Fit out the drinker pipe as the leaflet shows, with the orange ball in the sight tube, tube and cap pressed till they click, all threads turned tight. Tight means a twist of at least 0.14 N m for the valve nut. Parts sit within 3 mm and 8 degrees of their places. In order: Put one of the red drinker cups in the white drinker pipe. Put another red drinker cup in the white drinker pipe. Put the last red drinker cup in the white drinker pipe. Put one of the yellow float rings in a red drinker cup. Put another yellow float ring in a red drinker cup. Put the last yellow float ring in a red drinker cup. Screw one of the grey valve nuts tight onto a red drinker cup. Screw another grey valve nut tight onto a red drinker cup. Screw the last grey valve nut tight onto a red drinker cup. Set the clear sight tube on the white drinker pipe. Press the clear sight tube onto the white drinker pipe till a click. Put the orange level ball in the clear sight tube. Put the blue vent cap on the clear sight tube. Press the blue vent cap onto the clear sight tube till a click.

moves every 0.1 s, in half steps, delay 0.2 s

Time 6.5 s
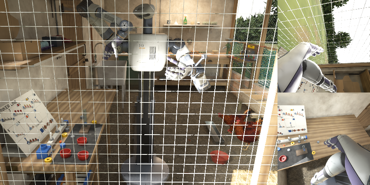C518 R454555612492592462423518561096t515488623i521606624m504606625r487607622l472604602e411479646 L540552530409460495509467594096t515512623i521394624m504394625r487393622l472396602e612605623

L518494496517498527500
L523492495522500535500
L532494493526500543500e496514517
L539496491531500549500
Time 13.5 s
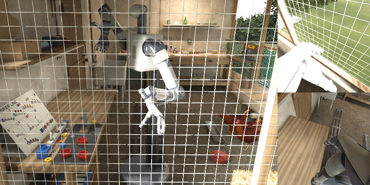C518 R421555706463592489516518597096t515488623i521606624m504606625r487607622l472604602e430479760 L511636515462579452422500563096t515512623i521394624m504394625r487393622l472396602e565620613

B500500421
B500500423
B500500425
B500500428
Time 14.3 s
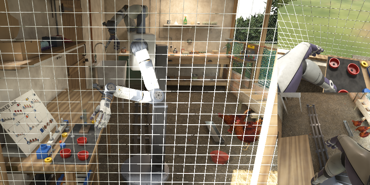C518 R440555747462592507558518579096t515488623i521606624m504606625r487607622l472604602e473479791 L434636537444579475459500591096t515512623i521394624m504394625r487393622l472396602e526620600

B500500448
B500500453
B500500458
B500500463
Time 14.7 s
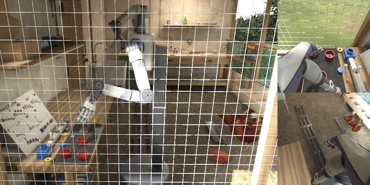C518 R452555760464592514571518568096t515488623i521606624m504606625r487607622l472604602e492479797 L409636554441579485476500597096t515512623i521394624m504394625r487393622l472396602e511620599

B500500468
B500500474
B500500480
B500500485
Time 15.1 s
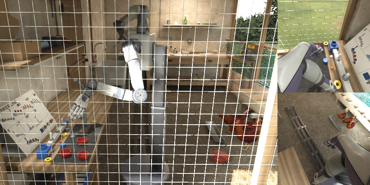C518 R461555767466592518579518559096t515488623i521606624m504606625r487607622l472604602e505479799 L394636567439579492487500599096t515512623i521394624m504394625r487393622l472396602e501620601

B500500491
B500502497
B497510500
B492524500
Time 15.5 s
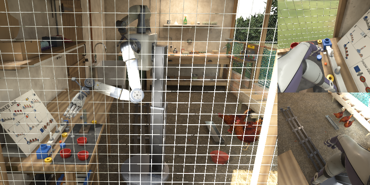C518 R465555769467592519582518555096t515488623i521606624m504606625r487607622l472604602e511479800 L388636573439579495492500600096t515512623i521394624m504394625r487393622l472396602e497620601

B489535500
B488535499
B492525499
B497511500
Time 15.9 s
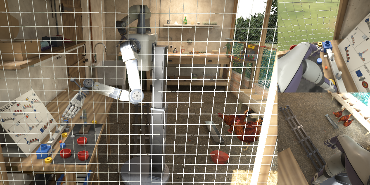C518 R465556762467592519582518555096t515488623i521606624m504606625r487607622l472604602e511479790 L388636565439579495492501600096t515512623i521394624m504394625r487393622l472396602e497620592

hold
hold
L500494510
hold
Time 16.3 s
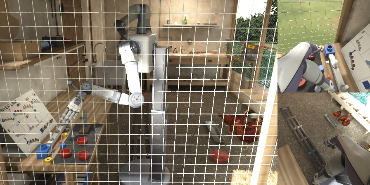C518 R465555751467592520582517555096t515488623i521606624m504606625r487607622l472604602e511479783 L388637555439579496493499600096t515512623i521394624m504394625r487393622l472396602e497620585

hold
hold
hold
hold
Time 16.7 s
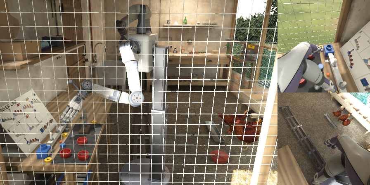C518 R465555753467592520582518555096t515488623i521606624m504606625r487607622l472604602e511479784 L388636557439579495492500600096t515512623i521394624m504394625r487393622l472396602e497620585

hold
hold
Lm500503500
Li498500500m500520498r500513502l500503502
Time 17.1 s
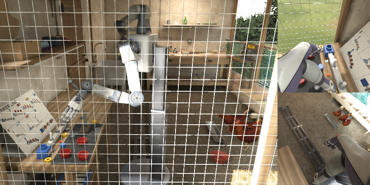C518 R465556754467592519582518555096t515488623i521606624m504606625r487607622l472604602e511479783 L388636558439579495493500600096t515512623i521394624m504394625r487393622l472396602e497620585

Li496500500m500547483r500540494l502524507
Li495500500m502555459r502560468l506556494
Lm503537455r503549450l507560465
Li498500500m502513469r502522455l504535454
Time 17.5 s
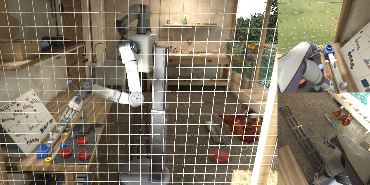C518 R465555753467592520582518555096t515488623i521606624m504606625r487607622l472604602e511479783 L388636557439579495492500600090t515512623i519394624m504420621r487412623l472404606e497620585

Lr501504477l501507468
Ll500499487
Lt500498501i500502501r500500497l501499495
L511506491t500488501i500511501
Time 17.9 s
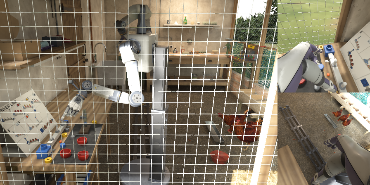C518 R465555753467592519582518555096t515488623i521606624m504606625r487607622l472604602e511479783 L388636557439579495492500600071t515512623i515395624m506456575r490460569l478462565e497620585

L527514475500498500500i500512501
L549524456500496500500t500487501i500511500
L562532444500496500500e564480496
L571538435500494503500t500504499i500504500e570476496
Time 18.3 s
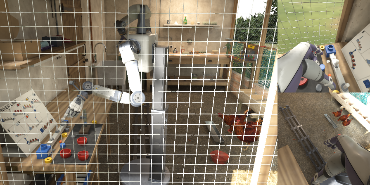C518 R465555753467592519582518555096t515488623i521606624m504606625r487607622l472604602e511479783 L391638555439579495492500600057t515503625i515405625m506456575r490460566l479461560e500619585

L571536435500492503500t500489500i500517500m500500498r500499498l500500498e563476501
L572536436500492500500t500499500i500503501m500500499r500499500l500500499e558476505
L571536435500494500500t500499499i500495500r500500501e552476503
L571538435499494502500t500503499m500500501l500500501e548476505
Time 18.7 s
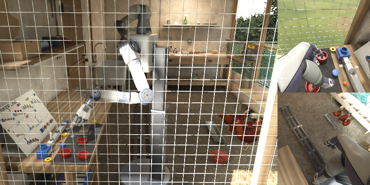C518 R465555753467592519582518555096t515488623i521606624m504606625r487607622l472604602e511479783 L405645541438578493488499599046t515497625i515415625m506456574r490460565l479461559e514615585

L571538435499494502500e541478505
L571538435500492500500e535478503
L572538433500492500500e530480499
L565532440499494502500e524482500
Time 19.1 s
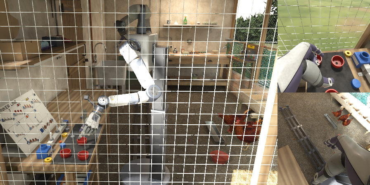C518 R465555753467592519582518555096t515488623i521606624m504606625r487607622l472604602e511479783 L420653527438578490483500599047t515495624i515411625m506456574r490460566l478461559e524609586

L557528447499494502500e518486498
L539520466
hold
hold
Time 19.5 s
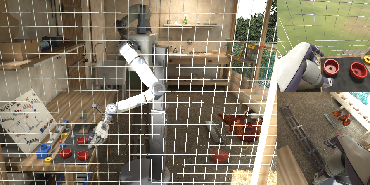C518 R465555753467592519582518555096t515488623i521606624m504606625r487607622l472604602e511479783 L435660514438577487478500598047t515495624i515410625m506456574r490460566l478461560e529605585

hold
hold
L500500500
L494508498
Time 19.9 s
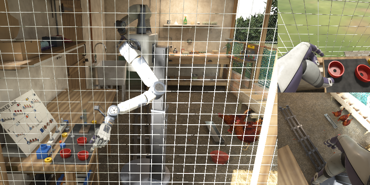C518 R465555753467592519582518555096t515488623i521606624m504606625r487607622l472604602e511479783 L437661512438577486478500598047t515495624i515410625m506456574r490460566l478461560e530605585

L471528492
L454546489
L454548489500500497500
L466540493
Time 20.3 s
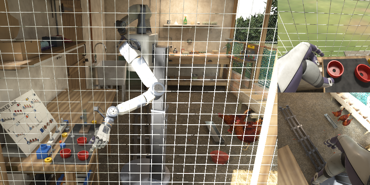C518 R466555753467592519582518555096t515488623i521606624m504606625r487607622l472604602e511479783 L434664512438577486478500598047t515495624i515410625m506456574r490460566l478461560e527607585

L477528494
L488518496
hold
hold
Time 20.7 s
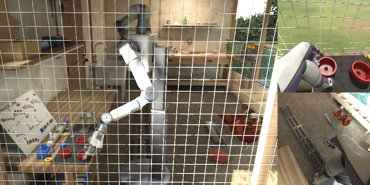C518 R465555753467592520582518555096t515488623i521606624m504606625r487607622l472604602e511479783 L427672510439578486478500598047t515495624i515410625m506456574r490460566l478461560e517613585

hold
hold
Lt500494500i500505500
hold
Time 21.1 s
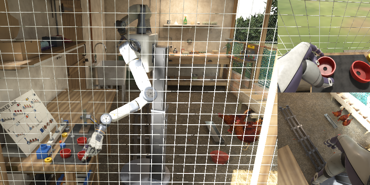C518 R465555753467592519582518555096t515488623i521606624m504606625r487607622l472604602e511479783 L426674510439578486478500598047t515495624i515410625m506456574r490460566l478461560e516613585

Lt500494500i500505500
Lt500495500i500505500
Lt500496500i500505500
Lt500497500i500505500
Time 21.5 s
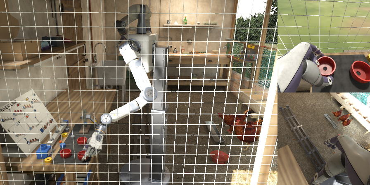C518 R465555753467592520582518555096t515488623i521606624m504606625r487607622l472604602e511479783 L426674510439578486478500598039t515490624i515415625m506456574r490460566l478461560e516613585

Lt500498500i500503500r500500499
Lt500493500i500507500m500500498r500500498l501500498
Lt501489499i501511499m500500497r500500497
Lm500500497r500500497l501500497
L496494502t501488499i501512499m500500497r500500497
L488476506m500500497r500500497l501500497e505494493
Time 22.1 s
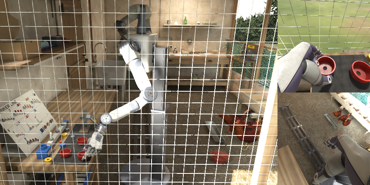C518 R465555753467592520582518555096t515488623i521606624m504606625r487607622l472604602e511479783 L426674510439578486478500598034t515487624i515419626m506456572r490460564l479461558e516613585

L475458514m500500497r500500497e503494490
L449450530m500500497r500500497l500500498e487502494
L428450542m500500497r500499497l500500498e467514498
L416452548e454520502
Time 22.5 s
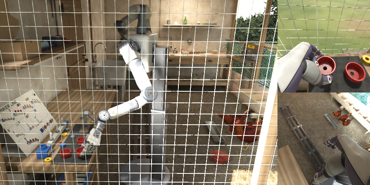C518 R465555753467592520582518555096t515488623i521606624m504606625r487607622l472604602e511479783 L422668512439578486478500597034t515487624i515419626m506456568r490460560l479461555e516612584

L414458552m500500497r500499498l500499498e447522502
L414462552e439522503
L414464552e433520504
L414466552m500499498r499499499l500499499e429518506
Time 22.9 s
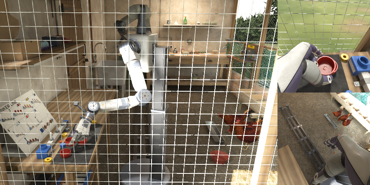C518 R465555753467592520582518555096t515488623i521606624m504606625r487607622l472604602e511479783 L404658523439578486478500598034t515487624i515419626m506456565r490459558l479460552e507616584

L411468552e423516509
L411474552e420514512
L414480552r500498499l500499500e421512515
L426494545e431508517
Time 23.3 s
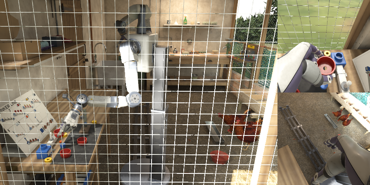C518 R465555753467592520582518555096t515488623i521606624m504606625r487607622l472604602e511479783 L385651534439578486478500597035t515487624i515419626m506455562r490458556l478459551e492620585

L442504537e445506515
L470506518
L492502504
hold
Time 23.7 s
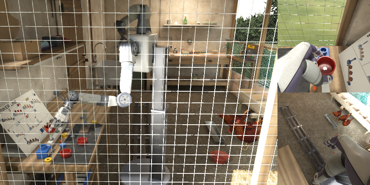C518 R465556753467592520582518555096t515488623i521606624m504606625r487607622l472604602e511479783 L370650543439578486478500597035t515487624i515419626m506455562r490457556l478458551e477622588

hold
L502508501500500503500
L502516501
L503520500
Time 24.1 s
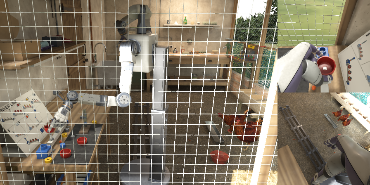C518 R465555753467592520582518555096t515488623i521606624m504606625r487607622l472604602e511479783 L370650543439578486478500598035t515487624i515419626m506455562r490457556l478458551e476622589

L503520500
L500528500
L500534500
L500534500
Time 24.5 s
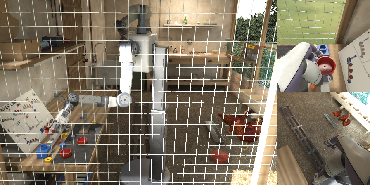C518 R465555753467592519582518555096t515488623i521606624m504606625r487607622l472604602e511479783 L371654543438577486478500598035t515487624i515420626m506455562r490457556l478458551e477623590

L500532500
L500524500
L500518500
Le501496496
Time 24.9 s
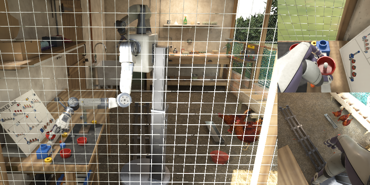C518 R465555753467592519582518555096t515488623i521606624m504606625r487607622l472604602e511479783 L371661543438577486478500597035t515487624i515420626m506455562r490457556l478458551e476624592

hold
L501500498
hold
hold
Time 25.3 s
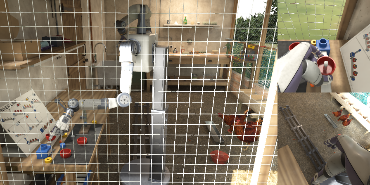C518 R465555753467592520582518555096t515488623i521606624m504606625r487607622l472604602e511479783 L371663543438577486478500598035t515487624i515420626m506455562r490457556l478458551e476623591

hold
Lt500494500i501506500
Lt500499500i500500501
Lt500502500i500498500
Lt500504500i500496500
